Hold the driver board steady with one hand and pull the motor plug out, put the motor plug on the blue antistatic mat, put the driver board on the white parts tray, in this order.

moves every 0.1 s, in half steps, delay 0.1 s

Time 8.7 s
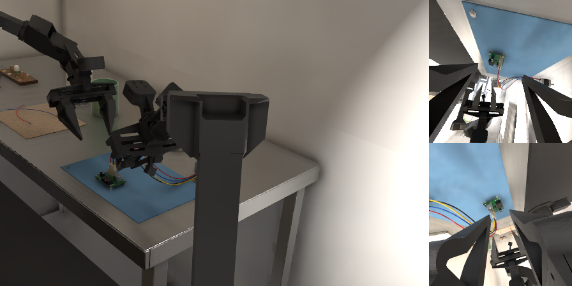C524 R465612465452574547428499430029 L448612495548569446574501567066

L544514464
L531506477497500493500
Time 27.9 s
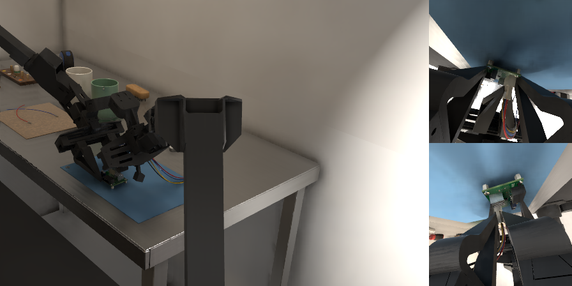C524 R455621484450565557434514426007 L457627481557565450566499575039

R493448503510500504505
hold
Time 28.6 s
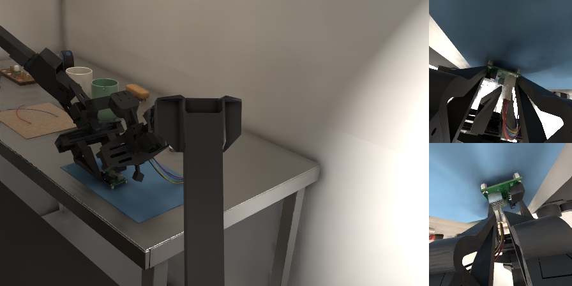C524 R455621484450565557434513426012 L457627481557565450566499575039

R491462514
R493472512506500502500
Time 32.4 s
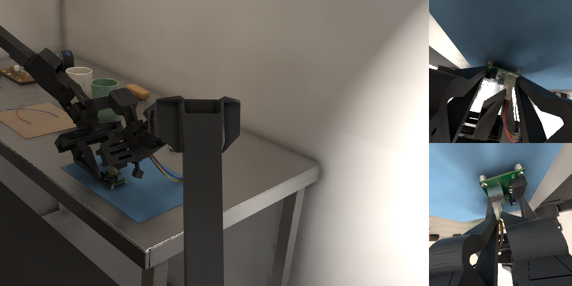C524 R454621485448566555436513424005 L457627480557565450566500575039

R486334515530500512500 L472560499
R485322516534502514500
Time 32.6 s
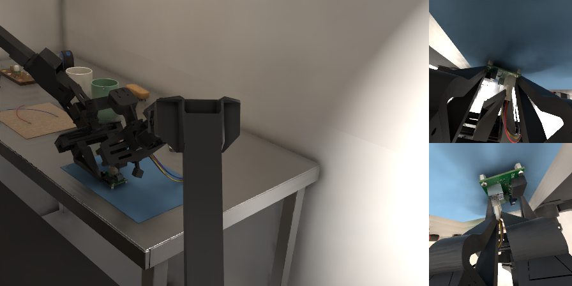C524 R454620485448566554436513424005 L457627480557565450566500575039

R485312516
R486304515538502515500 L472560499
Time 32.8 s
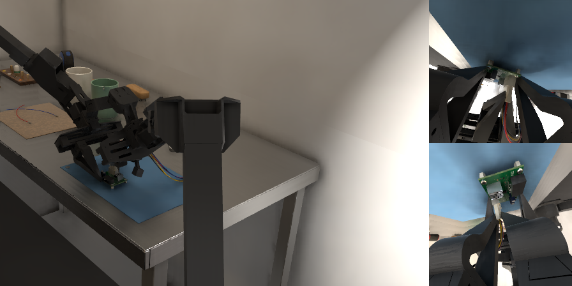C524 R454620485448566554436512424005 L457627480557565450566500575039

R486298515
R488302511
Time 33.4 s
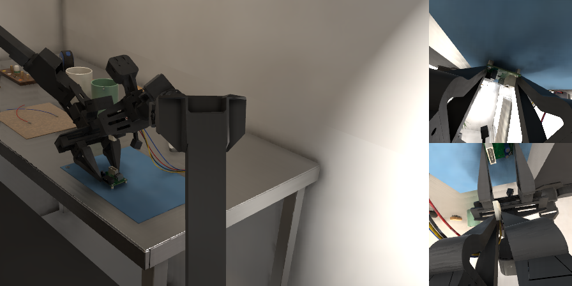C524 R453602487446557562435518426005 L457627480557565450566500575039

hold
R496434500510498506500 L482526503502502508500
R496432500508496505500 L485494509502502501500
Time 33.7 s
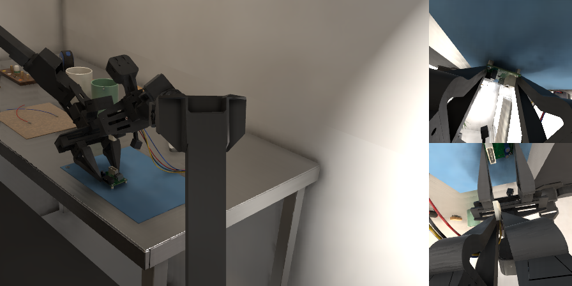C524 R453602487446557562435518426005 L457627480557565450566500575039

R496442500505498503500 L466466528499500497500
R502458501500504500500 L445444553499498494500
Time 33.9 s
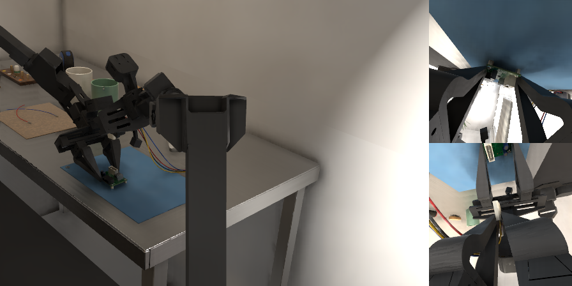C524 R452601487445557561436518425005 L457627481557566450566500575039

R504480505492512495500 L459426580496488491500
R503498507484520488500 L492414599497478486500
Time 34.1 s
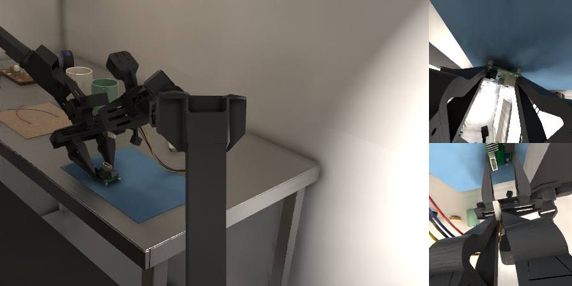C524 R453601487446558561435516426005 L452625485556566450566500575039

R501510506477526483500 L539430610499466490500
R500520504472532477500 L577450615500458496500
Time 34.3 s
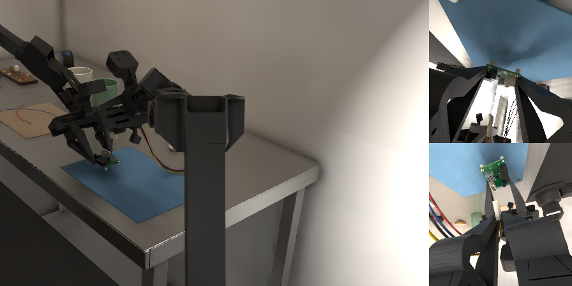C524 R453602488451563560430513429005 L451621492560565453562500579039

R502518504468538473500 L612454618500454496500
R507512504465546469500 L627468620501452498500
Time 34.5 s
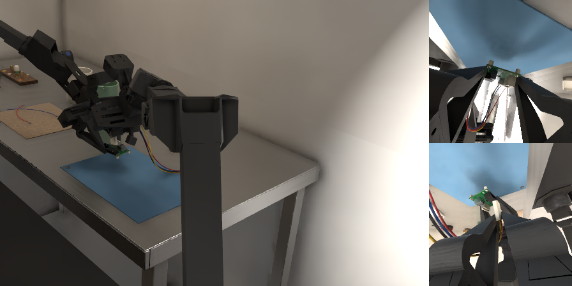C524 R454605488460571557425510435005 L457617500565564460552501585039

R511508505470554472500 L635476620502452497500
R516504505478562479500 L637478617503452495500
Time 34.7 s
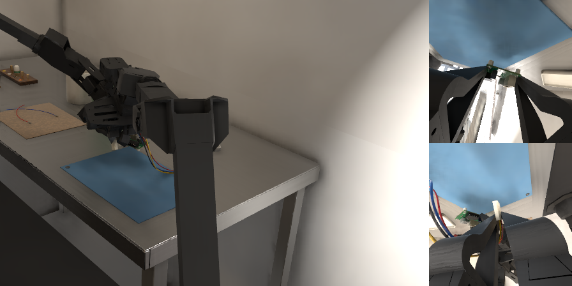C524 R454607488473580553418509444005 L467616509569565468541502591039

R518502505485564486500 L635480611503454495500
R517498503494564491500 L628478604503456495500
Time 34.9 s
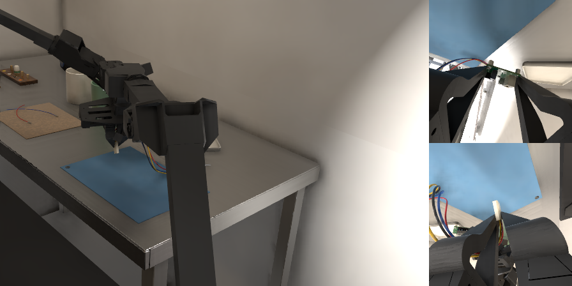C524 R456609488486585550410510459005 L477616517572565477529502596039

R515496502497558493500 L611478591503460495500
R512494503499552497500 L592478579505466496500
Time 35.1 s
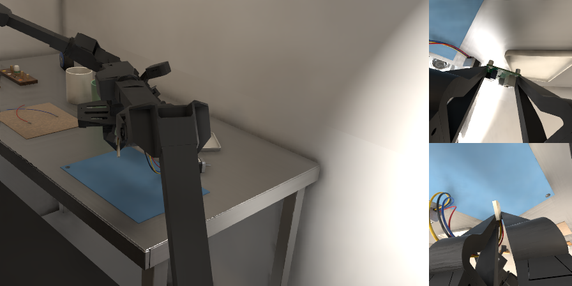C524 R457611488497587549404511475005 L486616524574565486517503599039

R511502502499544497500 L578482563506472494500
R508512503501536498500 L568484550507478493500
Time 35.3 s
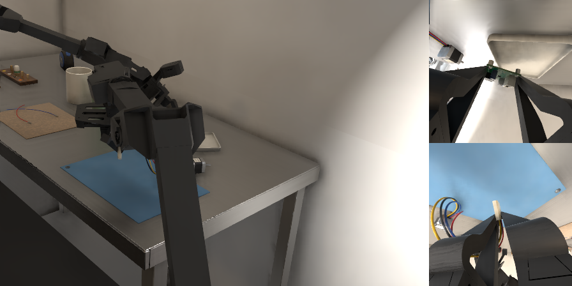C524 R458612487505588547401512489005 L493616530575566493507503600039

R506530502501528498500 L554490534505482492500
R503546502501520498500 L539494520504488493500
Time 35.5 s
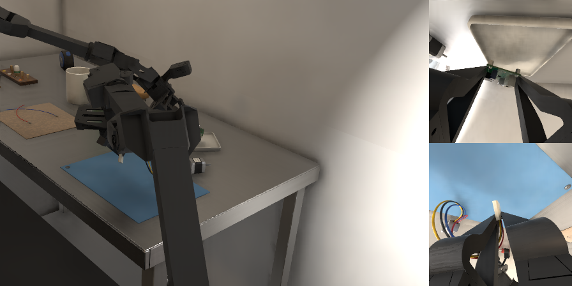C524 R459614487510588546401512499005 L497617534575566499501502600039

R502550501501514498500
R499548502501512498500
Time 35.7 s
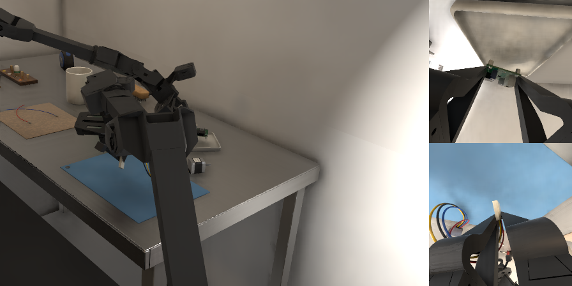C524 R460618487513588545401513505005 L499618535575566501497501600039

R496534502503508499500
R494520501
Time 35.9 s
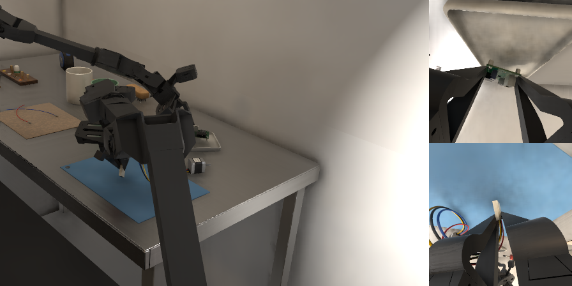C524 R460623487515589544401513508005 L500619535575566502497501600039

R494514501
R496514500502502501530
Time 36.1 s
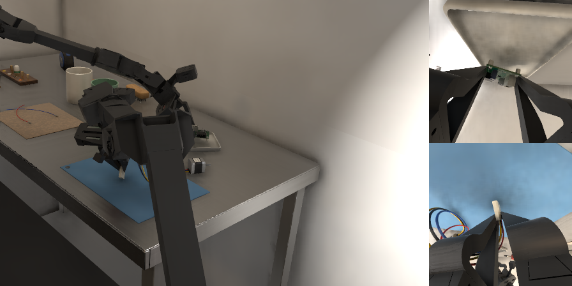C524 R460623488516588545401513509005 L500619535575566502497501600039

hold
hold
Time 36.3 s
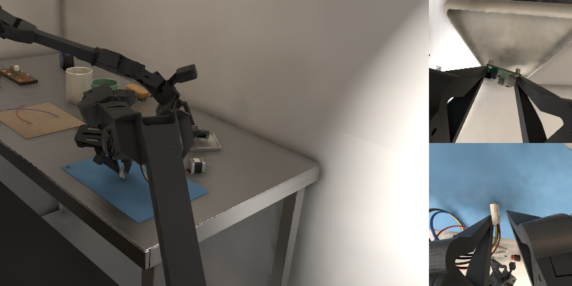C524 R460625488516588545401514510033 L500619535575566502497501600039

hold
R496490500
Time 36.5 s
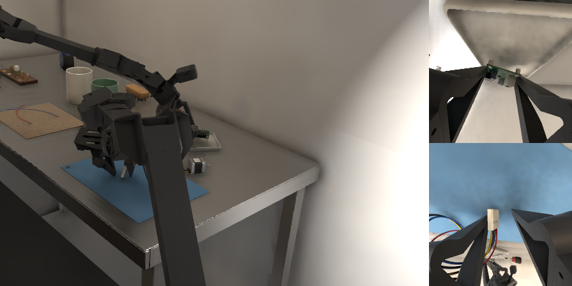C524 R460626487516588544401513510035 L500619535575566502497501600039

R493476493503500502500
R489460484507500504500
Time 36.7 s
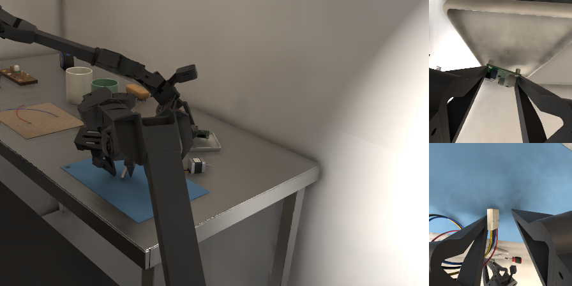C524 R460626487517588544401513510035 L500619535575566502497501600039

R484442466508498505500
R477424450508498505500
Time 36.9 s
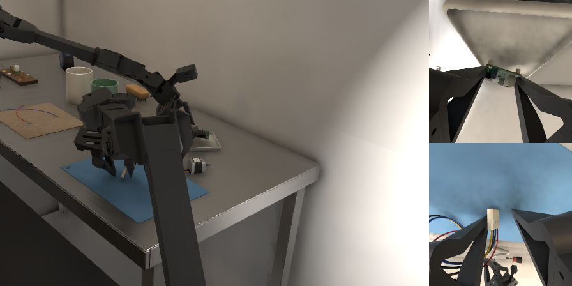C524 R460626487517588545401513511035 L500619535575566502497501600039

R472406440
R475390439508500505500
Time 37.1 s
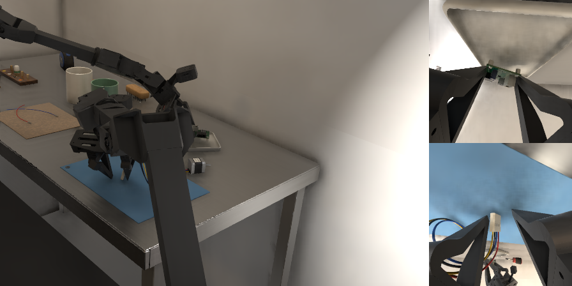C524 R458625482516588544401513510035 L500619535575566502497501600039

R479382440
R483382444
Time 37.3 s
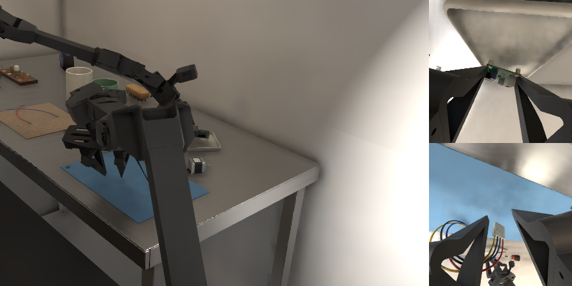C524 R456620478516588544401513510035 L500619535575566502497501600039

R484386454508500505500
R486392463509500508500
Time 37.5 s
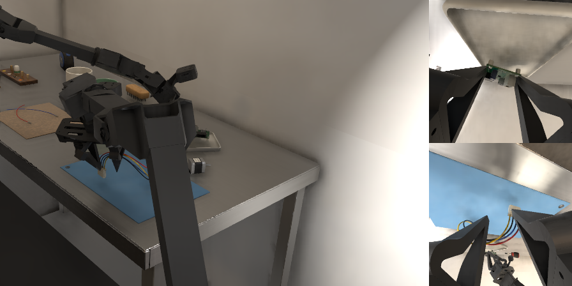C524 R454615474516589544401513510035 L500619535575566502497501600039

R488400474
R490410482511500509500
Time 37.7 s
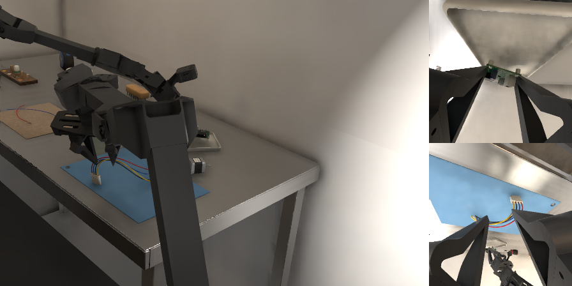C524 R453610471516588544401513510035 L500619535575566502497501600039

R493422489
R496430495512500507500
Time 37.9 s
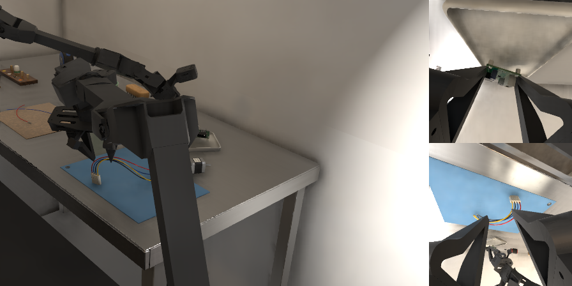C524 R453608470515589544401512510035 L500619535575566502497501600039

R497436498
hold
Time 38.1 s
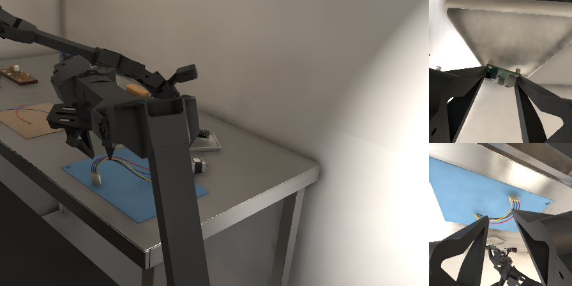C524 R452607470515589544401512510035 L500619535575566502497501600039

L506476502
L494474506
L480470509
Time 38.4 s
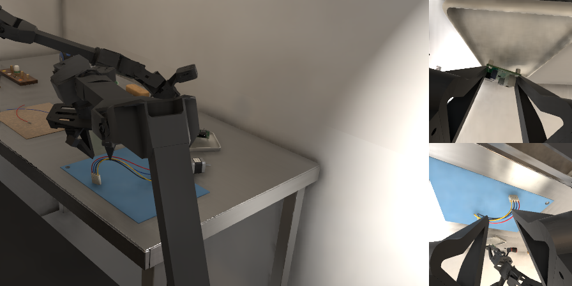C524 R452607470515589544401512510035 L500619535575566502497501600039

L474468512501498491500
L476456511503496488500
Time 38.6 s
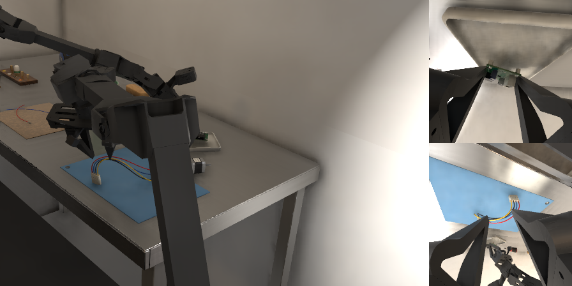C524 R452607470515589544401512510035 L499622535574567501498501600039

L484460507504496486500
L492482502502498489500
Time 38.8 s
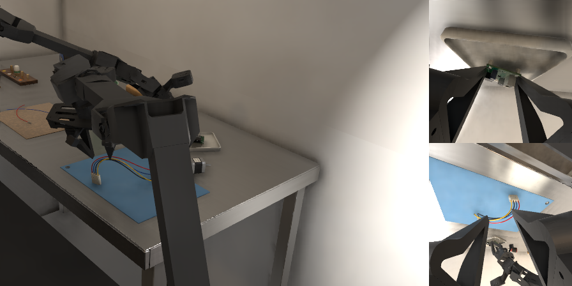C524 R452607470515589544401512510035 L497623536575567502497501600039

L494502501502498494500
L498512503499498497500
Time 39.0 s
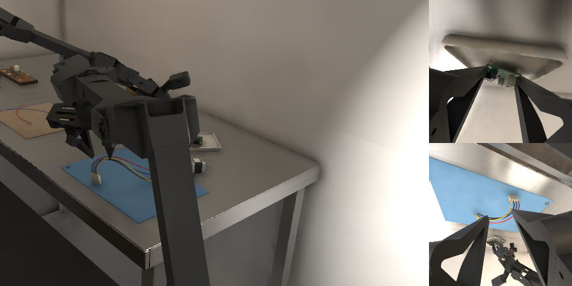C524 R452607470515589544401512510035 L496624536576565502496500600039

L499514502
L497514501
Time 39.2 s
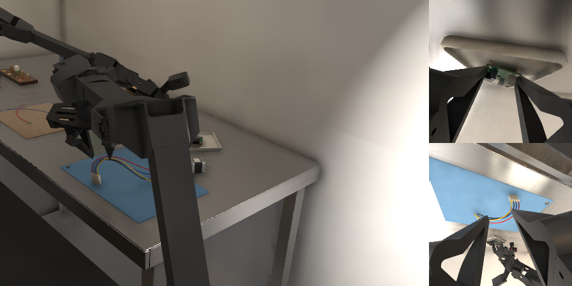C524 R452607470515589544401512510035 L496624536576565503496501600039

hold
hold
